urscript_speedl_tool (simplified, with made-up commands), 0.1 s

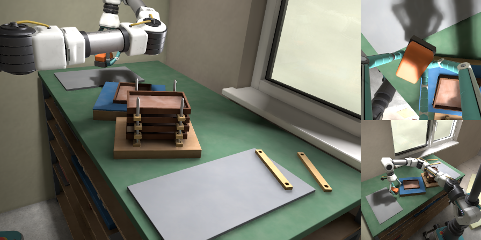R -279 378 1254, -8 99 -13, 92 2 -39, 35, tips 0 -44 199, 5 13 194, -4 13 194. Base. Camera 1290, 4 44 90, 100 -8 0

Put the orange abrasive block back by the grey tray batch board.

speedl(in_tool([0.106, -0.101, 0.015, 0.23, -0.02, 1.59]), a=5)
rq_move(226)
set_thumb([0.000, 0.000, 0.000])
set_index([0.000, 0.000, 0.000])
set_middle([0.000, 0.000, 0.000])
set_base([0.000, 0.000, 0.00])
